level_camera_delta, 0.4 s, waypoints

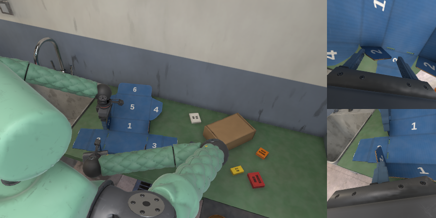R -285 1033 747, -15 58 80, 98 1 18, 0. L -268 1028 948, 0 100 1, -8 1 -100, 89. Base. Camera 1111, 3 70 72, 100 -4 0

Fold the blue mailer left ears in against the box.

R507487542500500500500 L497492468499500500499 B500500500
